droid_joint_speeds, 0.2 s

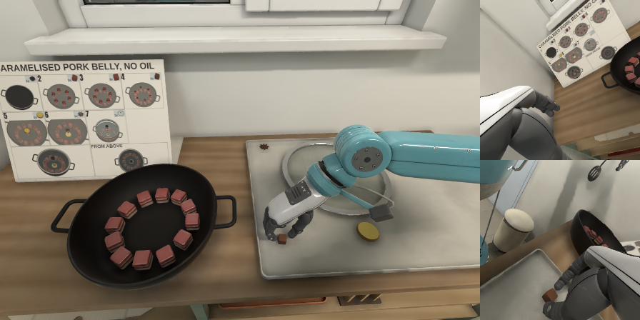R joints 68 79 -61 136 94 -54 -25, 389 -216 27, 0 0 -100, 26 97 0, 12, tips 15 28 124, 15 66 126, 6 44 74. L joints 82 70 -12 134 89 -115 51, 410 330 264, 0 0 -100, -100 0 0, 96, tips 15 12 123, 21 -106 124, 4 -106 125. Torso joints 149. Base. Head -26 42. Camera 218 -36 437, 67 -32 -66, -43 -90 0

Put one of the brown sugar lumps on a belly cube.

[-0.07, -0.01, -0.04, -0.01, -0.08, 0.07, -0.02, 0.95, 0.000, 0.008, 0.000, 0.003, -0.016, 0.000, 0.000, 0.000, 0.000, 0.00, 0.00, 0.00, 0.00, 0.00, 0.00, 0.00, 0.00, 0.000, 0.000, 0.000, 0.000, 0.000, 0.000, 0.000, 0.000, 0.000, 0.000, 0.000, 0.000, 0.00, 0.00, 0.00]
